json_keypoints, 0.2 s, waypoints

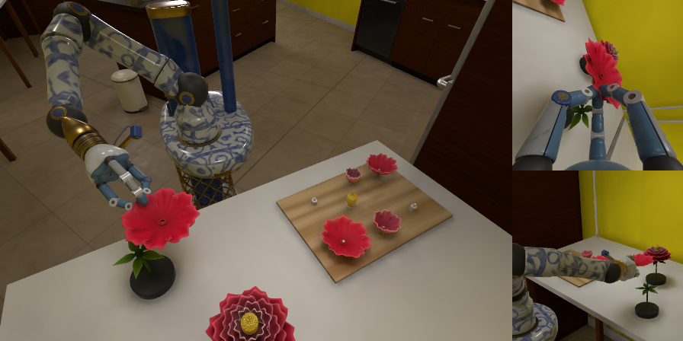R 495 -167 211, 80 48 -36, 60 -67 44, 0, tips 0 -7 145, 9 5 146, -5 3 146. Base. Camera 902 -59 619, -69 22 -69, 33 94 -3
{"arm": {"points": [399.2, -224.3, 254.0, 489.3, -160.3, 206.3, 501.3, -173.7, 215.1], "thumb": [0.0, -7.4, 145.4], "index": [8.7, 4.8, 146.1], "middle": [-5.3, 3.1, 145.6]}, "base": [0.0, 0.0, 0.000]}

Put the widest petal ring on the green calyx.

{"arm": {"points": [393.9, -268.4, 242.2, 485.9, -203.6, 199.4, 497.5, -217.4, 208.1], "thumb": [0.0, 1.8, 140.5], "index": [-4.5, -2.7, 137.9], "middle": [7.1, -3.3, 138.0]}, "base": [0.0, -0.1, 0.000]}
